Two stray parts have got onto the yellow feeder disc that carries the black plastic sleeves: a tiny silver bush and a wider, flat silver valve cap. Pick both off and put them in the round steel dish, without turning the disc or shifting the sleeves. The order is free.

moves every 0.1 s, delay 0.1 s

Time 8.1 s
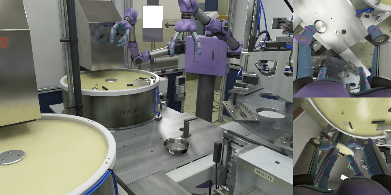C518 R440549713463571440575485436057t500462679i538500679m500538679r462500679 L554551635500600500435500576195t500610679i610500679m500390679r390500679

R472525479502517491500
R473527481502516491500
R474529482503516491500
R476531482503515491500
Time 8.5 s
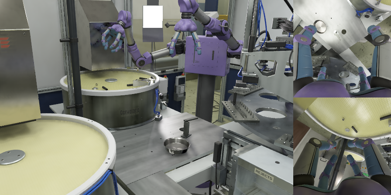C518 R427560706461578452556479420057t500462679i538500679m500538679r462500679 L554551635500600500435500576195t500610679i610500679m500390679r390500679

R477533482502515490500
R477534484503516491500
R478535484503516491500
R480536484503516491500
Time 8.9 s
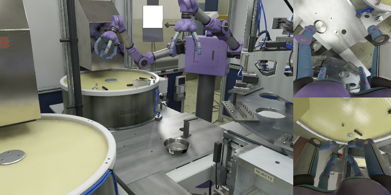C518 R418574699465586464534476409057t500462679i538500679m500538679r462500679 L554551635500600500435500576195t500610679i610500679m500390679r390500679

R480537486502516491500
R482537487501516492500
R483536488501516493500
R486535490501514494500
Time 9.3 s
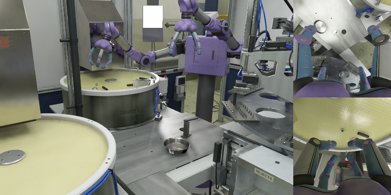C518 R410589693471592474509475404057t500462679i538500679m500538679r462500679 L554551635500600500435500576195t500610679i610500679m500390679r390500679

R489533493500512496500
R492529496500509498500
R495523498500506499500
R498516499
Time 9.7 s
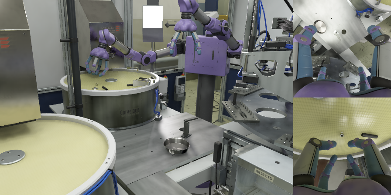C518 R406602691473594479492476403057t500462679i538500679m500538679r462500679 L554551635500600500435500576195t500610679i610500679m500390679r390500679

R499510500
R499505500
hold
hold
